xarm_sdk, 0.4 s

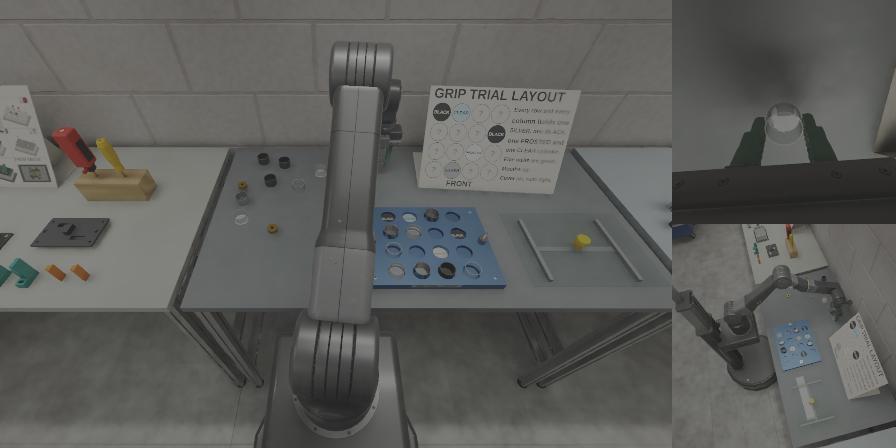R 728 -143 50, 0 0 -100, 0 -100 0, 38. Base. Head 0 49. Camera -88 -1 670, 66 0 -75, 0 -100 0
arm.set_servo_cartesian([728.3, -142.9, 50.2, 179.8, -0.1, 0.0])
arm.set_gripper_position(294)
base.move(0.0, 0.0, 0.0)
head.move(0.0, 48.8)

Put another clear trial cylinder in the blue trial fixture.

arm.set_servo_cartesian([658.1, -175.4, 86.7, 179.8, 0.1, 0.0])
arm.set_gripper_position(264)
base.move(0.0, -0.1, 0.0)
head.move(-0.2, 48.7)
